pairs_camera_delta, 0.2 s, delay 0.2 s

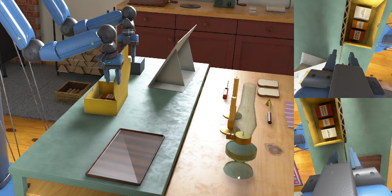R -144 -75 1755, 6 80 60, 98 5 -17, 37. L -93 -188 2014, -2 99 16, -98 -4 17, 40. Base. Camera 819, 3 -92 -40

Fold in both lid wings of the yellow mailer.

R: position x=-1 y=-1 z=+0 rotation rx=-0.1 ry=+0.1 rz=+0.0 grip=-37 | L: position x=-1 y=-1 z=+0 rotation rx=-0.1 ry=+0.0 rz=-0.1 grip=-40 | base forward=+0 left=+0 turn_left=+0.0
